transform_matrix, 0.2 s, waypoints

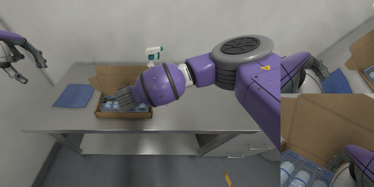R 517 83 67, 13 16 -98, 99 -6 12, 71, tips 15 5 125, 23 93 128, 6 90 125, -10 43 56. L 430 321 319, 0 0 -100, -100 0 0, 59, tips 15 -9 124, 23 -83 125, 6 -84 125, -10 -40 66. Base. Head 0 47. Camera 171 0 499, 68 0 -73, 0 -100 0
right matrix: 0.038 0.991 0.126 0.517 0.985 -0.059 0.164 0.083 0.170 0.118 -0.978 0.067; gripper: 0.071; thumb: 0.015 0.005 0.125; index: 0.023 0.093 0.128; middle: 0.006 0.090 0.125; ring: -0.010 0.043 0.056
left matrix: -0.001 -1.000 -0.001 0.430 -1.000 0.001 0.000 0.321 0.000 0.001 -1.000 0.319; gripper: 0.059; thumb: 0.015 -0.009 0.124; index: 0.023 -0.083 0.125; middle: 0.006 -0.084 0.125; ring: -0.010 -0.040 0.066
base: 0.000 0.000 0.000
head: 0.001 0.819

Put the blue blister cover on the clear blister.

right matrix: 0.037 0.991 0.127 0.517 0.985 -0.058 0.164 0.083 0.170 0.119 -0.978 0.059; gripper: 0.057; thumb: 0.015 0.015 0.124; index: 0.024 0.096 0.127; middle: 0.006 0.083 0.124
left matrix: -0.001 -1.000 0.000 0.430 -1.000 0.001 0.000 0.321 0.000 0.000 -1.000 0.320; thumb: 0.015 -0.010 0.124; index: 0.023 -0.084 0.125
